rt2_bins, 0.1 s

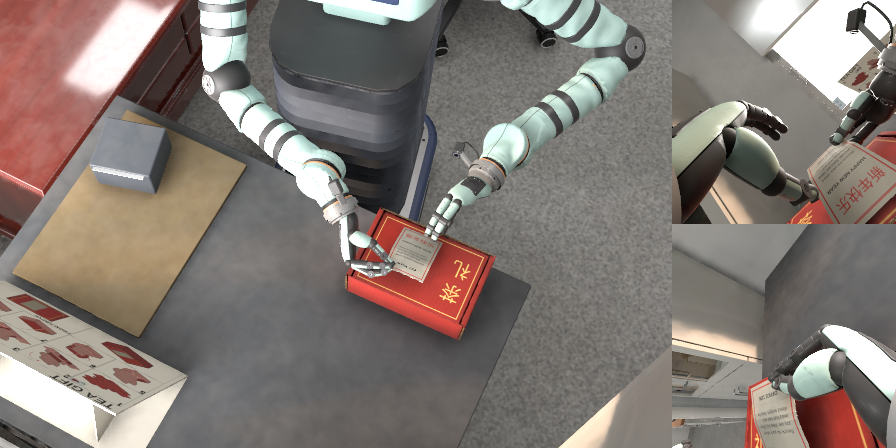R 535 188 921, 21 98 4, 84 -16 -52, 0, tips 9 38 103, 16 39 104, 3 43 105. L 465 258 953, 74 -31 -59, -55 23 -80, 66, tips 12 0 105, 18 -78 105, 4 -79 105. Base. Camera 1148 255 2420, -40 -11 -91, -25 97 0

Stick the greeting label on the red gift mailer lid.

0 128 128 128 128 128 128 255 128 128 128 128 128 128 128 128 128 128 123 125 126 122 137 45 128 128 128 128 128 128 128 128 128 128 128 128
